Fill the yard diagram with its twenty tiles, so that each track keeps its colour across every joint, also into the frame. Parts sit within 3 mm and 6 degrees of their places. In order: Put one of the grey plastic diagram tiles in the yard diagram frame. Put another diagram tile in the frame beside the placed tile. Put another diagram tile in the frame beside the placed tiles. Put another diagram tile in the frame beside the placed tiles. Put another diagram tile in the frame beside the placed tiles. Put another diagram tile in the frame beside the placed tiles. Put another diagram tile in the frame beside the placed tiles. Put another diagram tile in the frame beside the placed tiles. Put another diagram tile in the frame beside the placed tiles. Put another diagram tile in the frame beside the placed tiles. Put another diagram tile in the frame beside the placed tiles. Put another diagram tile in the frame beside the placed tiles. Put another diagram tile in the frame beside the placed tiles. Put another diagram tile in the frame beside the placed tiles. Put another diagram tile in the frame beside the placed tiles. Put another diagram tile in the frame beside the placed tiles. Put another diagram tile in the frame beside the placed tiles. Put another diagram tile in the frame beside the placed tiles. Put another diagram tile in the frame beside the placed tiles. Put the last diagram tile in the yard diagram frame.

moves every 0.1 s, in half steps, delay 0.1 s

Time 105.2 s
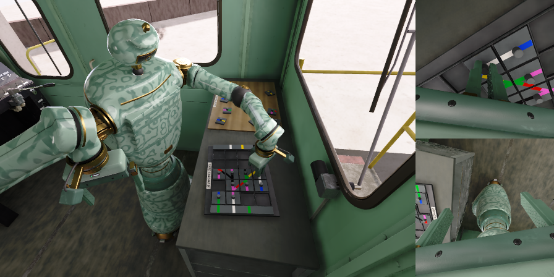C544 R438605309500600500404500471110e372577295 L543659361500600500427500432011e531613431

hold
hold
L498500501
L498492501
L498480501
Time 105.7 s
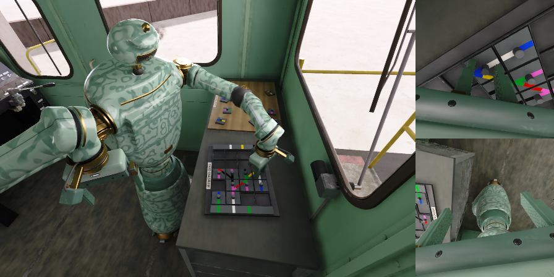C544 R438605309500600500404500471110e372577295 L543659361500600500427500432030e531613431

L498466516500502500500
L496458541500508500500
L495462572500516500500
L492476597500524500500
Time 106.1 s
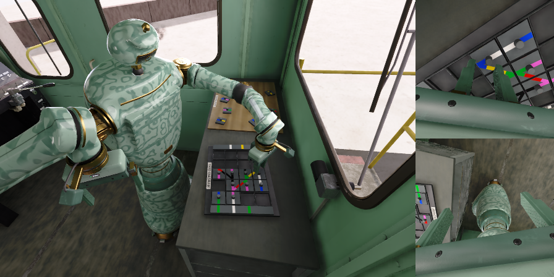C544 R438605309500600501404500471110e372577295 L542653365500600500425500434030e534610435

L492490611501530502500
L490498616501534502500e520514609
L490500616501534502500e511516609
L489500614503534501500e503512610
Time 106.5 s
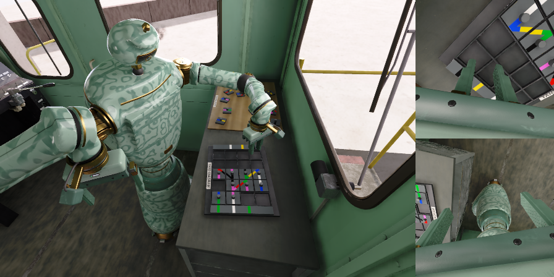C544 R438605309500600501404500471110e372577295 L541650386500600500413500451030e540611457

L489500614503534501500
L489500614502534499500
L488500617500534500500
L488500617501534502500
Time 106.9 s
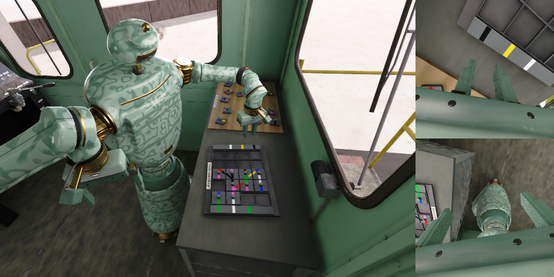C544 R438605309500600501404500471110e372577295 L539650410501600500404501474030e539613480

L487500615503534501500
L489500614503534501500
L489500614502534499500
L487502615500534500500
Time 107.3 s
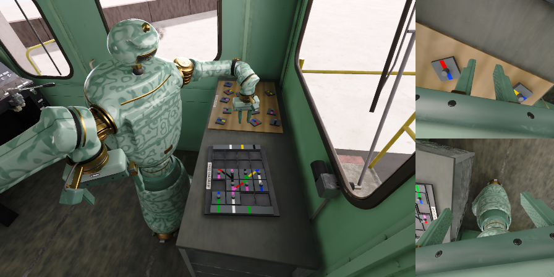C544 R438605309500600501404500471110e372577295 L536650431500600500400500495030e531611505

L487500615500534500500
L487500615502534499500
L487498615502532499500
L488498612502534499500
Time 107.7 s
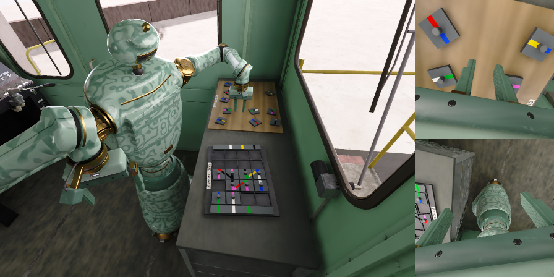C544 R438605309500600501404500471110e372577295 L533651459500600500403500523030e513597528

L488498612502534499500
L487500615500534500500
L487500615500534500500e390464529
L486498613502534499500e398484521
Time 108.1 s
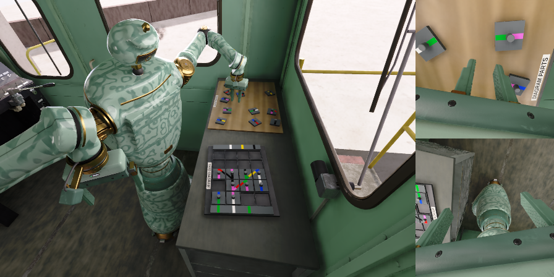C544 R438605309500600501404500471110e372577295 L531650483500600500411500546030e489578539

L485498614502534499500e405492513
L485500614503534501500e415506511
L486502607503534501500
L487508600502536499500
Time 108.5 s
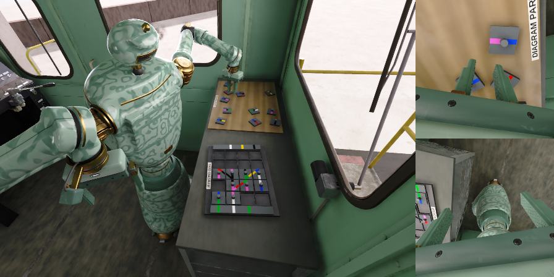C544 R438605309500600501404500471110e372577295 L528650507500600500425500566030e468577543

L490514577502530499500
L493518544503520501500
L498514521503512501500
L499506507
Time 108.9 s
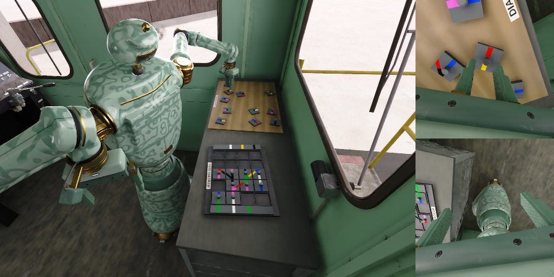C544 R438605310500600500404500471110e372577295 L525653523500600500440500580030e459581544

hold
hold
hold
L498512496
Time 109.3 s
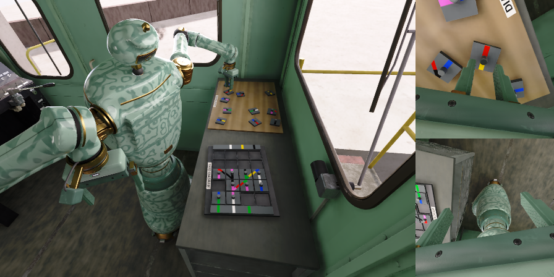C544 R438605309500600500404500471110e372577295 L525654523500600500442500581030e458581544

L497522493
L498524495
L499520498
L500512500
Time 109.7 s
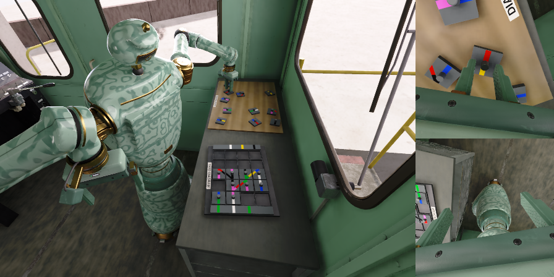C544 R438605309500600500404500471110e372577295 L525658523500600500442499581030e459582544

hold
hold
L500500500500500500470
hold
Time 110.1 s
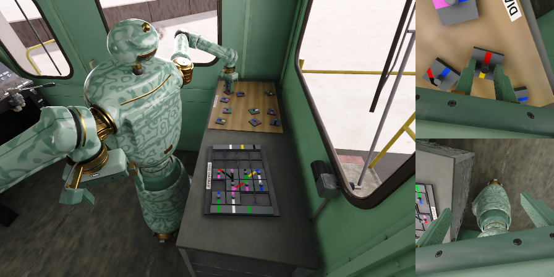C544 R438605309500600500404500471110e372577295 L525659522500600500442500581030e460583544

hold
hold
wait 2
L498486501e494502501
L500472496
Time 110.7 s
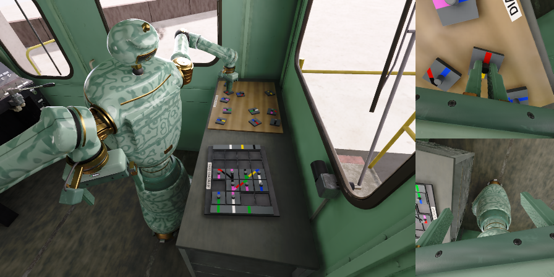C544 R438605309500600500404500471110e372577295 L525659522500600500442500581011e460583544

L505456476500498500500
L511448449500494500500
L519458419500488500500
L522478396498482501500
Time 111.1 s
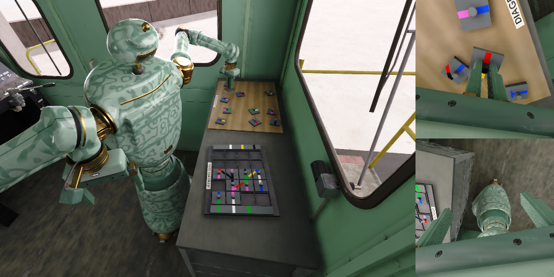C544 R438605309500600500404500471110e372577295 L527650515500600501439499579011e461579543

L520492386498480501500e584496492
L517498385498480501500e590512491
L513500385497480499500
L508500385497480499500
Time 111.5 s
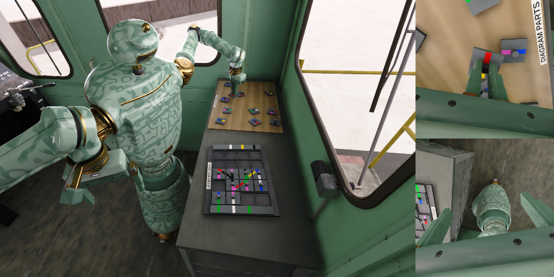C544 R438605309500600500404500471110e372577295 L531648491500600501428499570011e478577541

L506500384498480501500
L501500384498480501500
L497500383498480501500
L493498385498480501500
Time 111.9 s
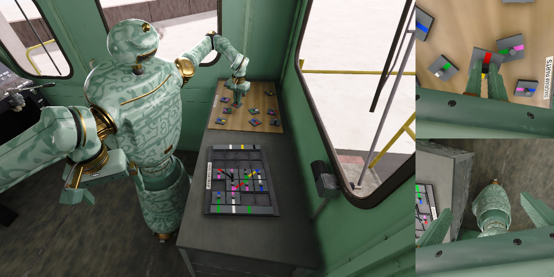C544 R438605309500600500404500471110e372577295 L532648467500600501419500559011e501586535

L489498385498480501500e607620405
L486500384500480500500e597596387
L480498384500480500500e584562378
L476498386500480500500
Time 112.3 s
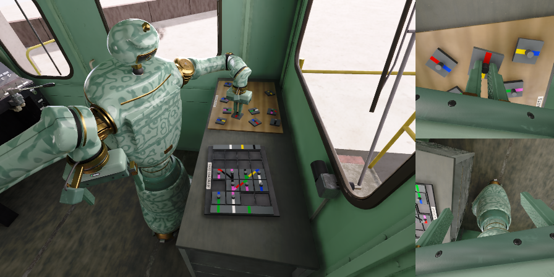C544 R438605310500600500404500471110e372577295 L530648445500600500412500548011e524609516

L471500388500478500500
L467500390500478500500
L462498390498480501500
L459498391498480501500e523502378
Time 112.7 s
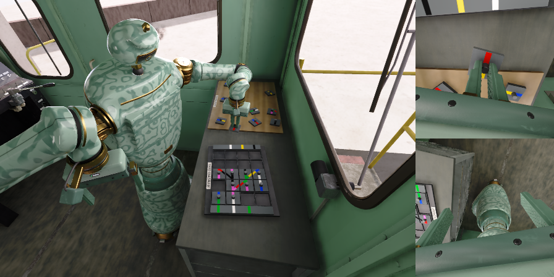C544 R438605309500600500404500471110e372577295 L523648418500600501406500533011e537613489

L455500393498480501500e512502379
L453500394498480501500e503496383
L450500395498480501500e494492387
L447502399498478501500e485494391
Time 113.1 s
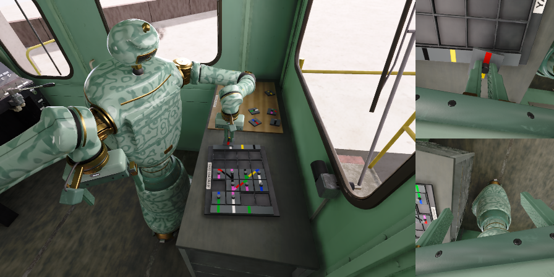C544 R438605309500600500404500471110e372577295 L514648395500600501402500519011e540612462

L450512411498478501500e478504405
L454522426498480501500e475514424
L471528454496486502500
L487528480496490502500
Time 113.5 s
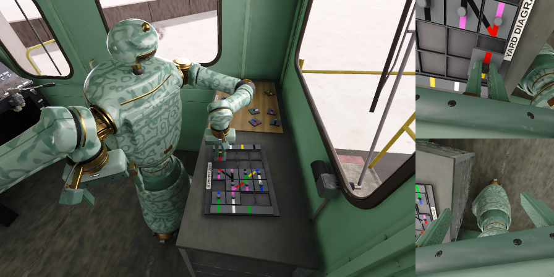C544 R438605309500600500404500471110e372577295 L505651379501600501400501506011e536611441

L497518497
hold
hold
hold
L502506499
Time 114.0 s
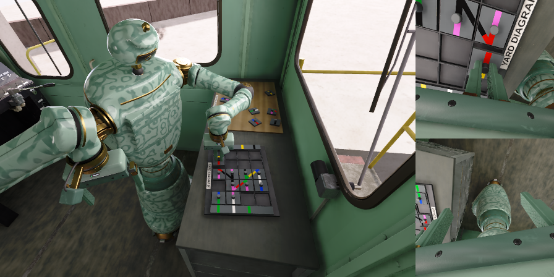C544 R438605309500600500404500471110e372577295 L503654376500600500400500502011e535615439

L501514497500498500500
L499516498
L498516501
L501514502
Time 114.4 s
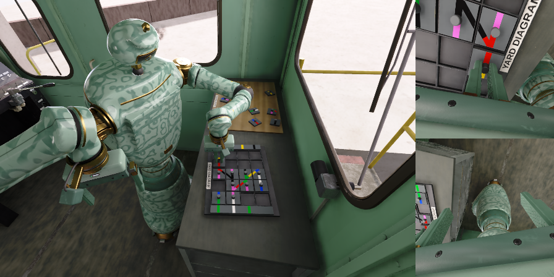C544 R438605309500600500404500471110e372577295 L504657376500600500400500501011e534616439

L501510502
hold
L500502500
hold
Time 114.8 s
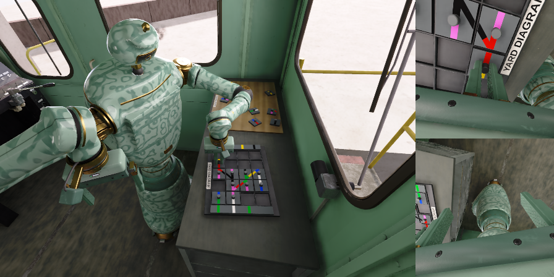C544 R438605309500600500404500471110e372577295 L504659376500600500400500501011e534618440

hold
L500500500
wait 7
L500500500500500500519
hold
hold
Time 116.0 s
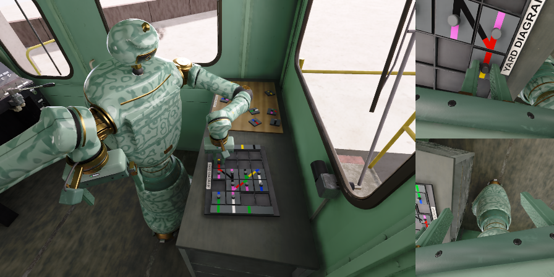C544 R438605309500600500404500471110e372577295 L504659376500600500400500501030e534618440

L498498501
L498496501
L500486500
L505474507
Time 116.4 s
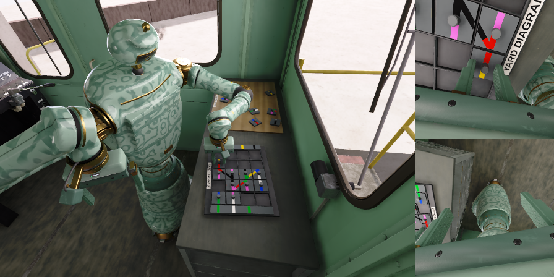C544 R438605309500600500404500471110e372577295 L504659376500600500400500501030e534618440

L520464526500502500500
L539462548500506500500
L558472568500512500500e523488577
L568486579500514500500e520506594
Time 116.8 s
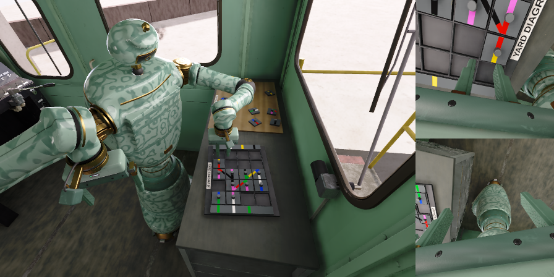C544 R438605309500600501404500471110e372577295 L510651383500600500400500504030e537612445

L573496586500516500500e512512602
L574500588500518500500e505512605
L574500588502518499500e498510599
L575500587502516499500e492508595
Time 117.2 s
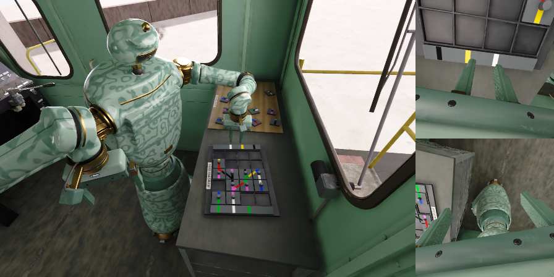C544 R438605309500600501404500471110e372577295 L525650401500600499401500516030e540614466

L575500587502516499500e486508592
L574500588500516500500
L574500588499516498500
L575500587501516497500
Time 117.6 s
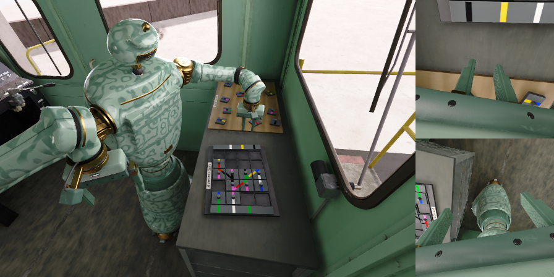C544 R438605309500600501404500471110e372577295 L539650417499600499404500527030e537616486

L575500585502516499500
L573500586502516499500e476504554
L574500588499518498500
L574502588499518498500
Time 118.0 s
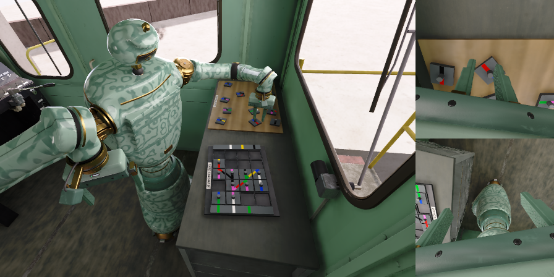C544 R438605309500600501404500471110e372577295 L557650438500600500408500540030e532616501

L573500586502516499500
L571502582502516499500
L567508578501516497500
L558514566499516498500e492514506
